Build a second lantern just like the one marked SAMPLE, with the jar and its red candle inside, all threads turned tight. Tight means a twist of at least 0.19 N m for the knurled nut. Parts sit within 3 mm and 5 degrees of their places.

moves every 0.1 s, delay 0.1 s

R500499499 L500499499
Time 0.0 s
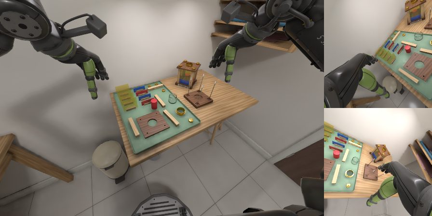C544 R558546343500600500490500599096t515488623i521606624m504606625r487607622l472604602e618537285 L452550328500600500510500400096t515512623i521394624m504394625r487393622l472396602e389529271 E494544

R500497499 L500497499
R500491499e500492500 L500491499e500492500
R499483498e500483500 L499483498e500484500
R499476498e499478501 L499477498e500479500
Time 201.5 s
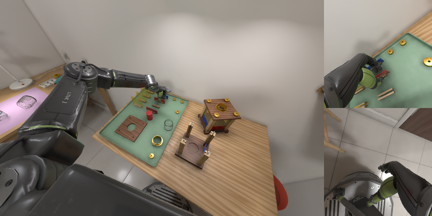C548 R571745184464576554550565443096t515488623i521606624m504606625r487607622l472604602e562619169 L505633389500600500452500412020t515471624i524436625m506435625r490460566l479461560e437553327 E519548

hold
Lt500495500i500505500m500505500
hold
Lt500495500i500505500m500505500
Lt500496500i500506500m500505500
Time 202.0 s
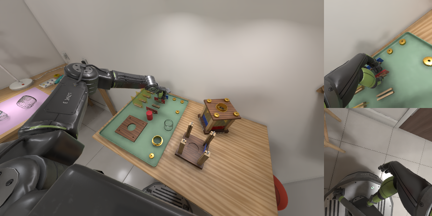C548 R571745184464576554550565443096t515488623i521606624m504606625r487607622l472604602e562619169 L505634389500600500452500412014t515468624i524439626m506439625r490460566l479461560e437553327 E519548

Lt500496500i500505500m500505500
Lt500496500i500506500m500505500
Lt500496500i500506500m500505500
Lt500496500m500505500
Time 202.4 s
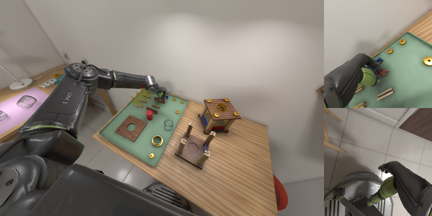C548 R571745184464576554550565443096t515488623i521606624m504606625r487607622l472604602e562619169 L505634389500600500452500412003t515463624i524445626m506445626r490460566l479461560e437553327 E519548

Lt500498499i499503499m500501499
Lt501491497i498505498m500503498r500500498l500500498
Lt502485494i497507496m500505496r500500497
Lt502484494m500506496l501500497
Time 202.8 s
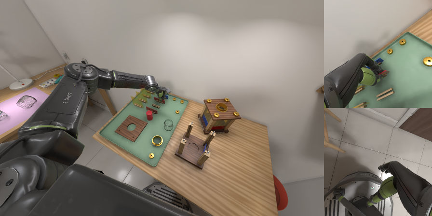C548 R571745184464576554550565443096t515488623i521606624m504606625r487607622l472604602e562619169 L505634389500600500452500412000t515462624i524448626m506447625r490460566l479461559e437553327 E519548

Li498509496m499507496r500500497
Lm499507497r500500497l501500497
hold
Lr500500497l500500498
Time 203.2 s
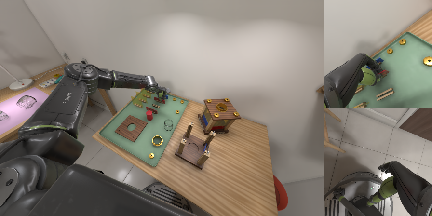C548 R571745184464576554550565443096t515488623i521606624m504606625r487607622l472604602e562619169 L505634389500600500452500412000t515460624i524447626m506447625r490460562l479461556e437553327 E519548

Ll500500498
hold
L500493499r500499498l500499498
L501486498
L507476493e499485499
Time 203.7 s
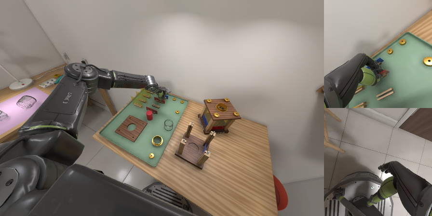C548 R571745184464576554550565443096t515488623i521606624m504606625r487607622l472604602e562619169 L505633389500600500452500412000t515461624i525448626m506447625r490460559l479460553e436553327 E519548

L515469485r500499498l500499499e502479500
L525469476499501501500
L532472470
L535474466499500501500r499498499l500499499
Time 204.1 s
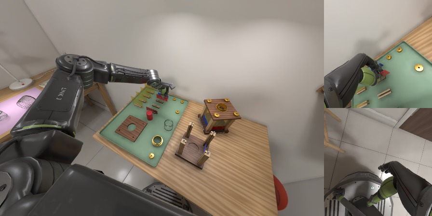C548 R571745184464576554551565443096t515488623i521606624m504606625r487607622l472604602e562619169 L511622383500600499452499412000t515461624i525448625m506447625r490459557l478459552e437545327 E519548

L534475465498500501500e517482500
L531475464e518481500
L529477462498500501500e518482499
L529477460e518482498
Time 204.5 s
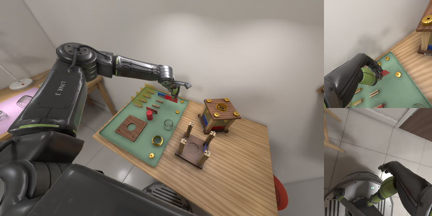C548 R571745184464576554550565443096t515488623i521606624m504606625r487607622l472604602e561619169 L525611368499600498452497412000t515461624i525448625m506447625r490457556l478458551e443538327 E519548

L527478458498500501500
L525478457498501501500
L524479456498501501500
L521482456
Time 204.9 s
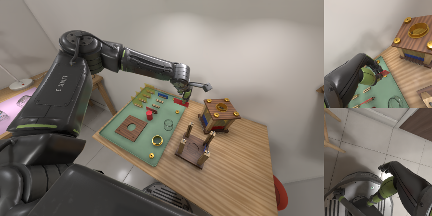C548 R571745184464576554550565443096t515488623i521606624m504606625r487607622l472604602e561619169 L537601349498600496452495413000t515461624i525448625m506447625r490457556l478458551e452531326 E519548

L518483458499500501500e522483493
L515485459498500501500e520484493
L513487461e519486493
L510489469
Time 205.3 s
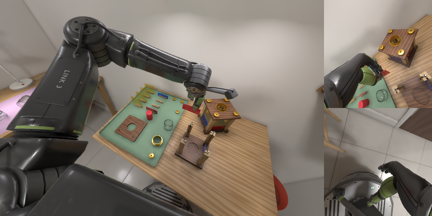C548 R571745184464576554550565443096t515488623i521606624m504606625r487607622l472604602e561619169 L545594331496600494452493413000t515461624i525448625m506447625r490457556l478458551e461524324 E519548

L506492478499501501500
L503495489
L500499497499500500500
L499500501
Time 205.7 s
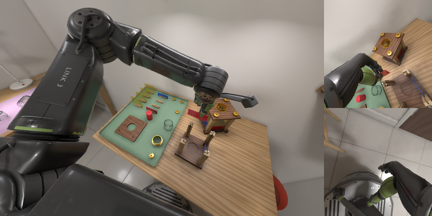C548 R571746184464576554550565443096t515488623i521606624m504606625r487607622l472604602e561619170 L549591320495600493451492413000t515461624i525448625m506447625r490457556l478458551e466521322 E519548

hold
hold
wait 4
L498500501
hold
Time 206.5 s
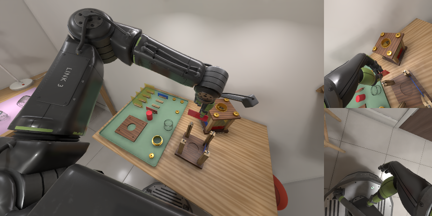C548 R571746184464576554550565443096t515488623i521606624m504606625r487607622l472604602e561619170 L549591320496600492451491413000t515461624i525448625m506447625r490457556l478458551e466521322 E519548

hold
hold
L505499492502500502500
L512500482504499504500
L516502478504499505500
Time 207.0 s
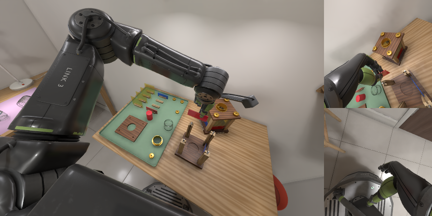C548 R571746184464576554550565443096t515488623i521606624m504606625r487607622l472604602e561619169 L549591319495600493451491413000t515461624i525448625m506447625r490457556l478458551e468520321 E519548

L515506480504499505500
L508509488
L502512496501500501500
L498511501e504503500
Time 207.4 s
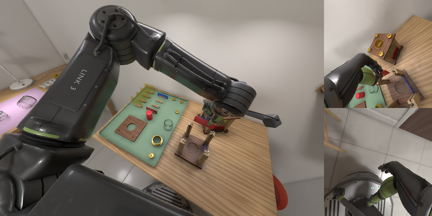C548 R571746185464576554550565443096t515488623i521606624m504606625r487607622l472604602e561619170 L555594311488599499453493412000t515461624i525448625m506447625r490457556l478458551e480520317 E519548

L498508501e503501499
hold
hold
hold
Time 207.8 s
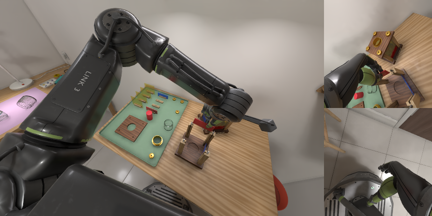C548 R571745184464576554550565443096t515488623i521606624m504606625r487607622l472604602e561619169 L555597311488599499453493412000t515461624i525448625m506447625r490457556l478458551e482521317 E519548

hold
hold
L499500501
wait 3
L499500501
L500501501
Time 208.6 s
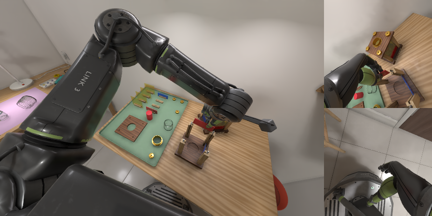C548 R571745184464576554550565443096t515488623i521606624m504606625r487607622l472604602e561619169 L555597311488599499453493412000t515461624i525448625m506447625r490457556l478458551e482521317 E519548

L501502502
L501502502
L501502502
L500502503
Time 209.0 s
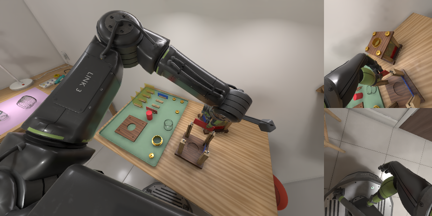C548 R571745184464576554550565443096t515488623i521606624m504606625r487607622l472604602e561619169 L556598312488599499453493412000t515461624i525448625m506447625r490457556l478458551e482521317 E519548

hold
hold
L498500498
L497500495
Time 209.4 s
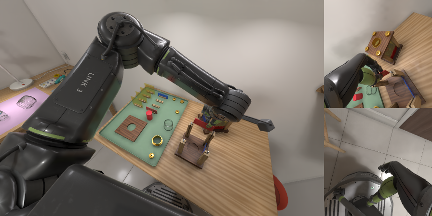C548 R571745184464576554550565443096t515488623i521606624m504606625r487607622l472604602e561619169 L556599312488599499453493412000t515461624i525448625m506447625r490457556l478458551e482522317 E519548

hold
hold
L500500503
L501500505
